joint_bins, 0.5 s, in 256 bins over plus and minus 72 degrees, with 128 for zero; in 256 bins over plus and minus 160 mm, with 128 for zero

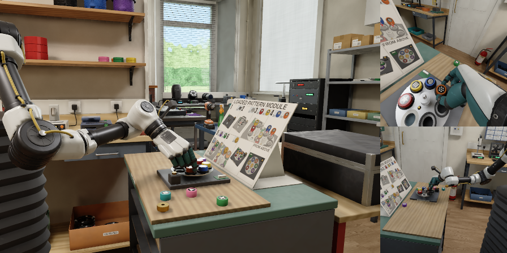R joints -4 38 104 -7 -85 119, 413 -531 69, 48 -10 -87, -19 -98 0, 16, tips 15 24 124, 15 66 125, 6 45 63, -10 43 56, -22 41 51. Torso joints 429. Base. Camera -216 -1092 317, 74 66 -14, 67 -74 1

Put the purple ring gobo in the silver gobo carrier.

143 119 127 122 119 116 55 128 126 128 128 132 128 128 127 133 128 126 131 128 127 131 128 128 128 128
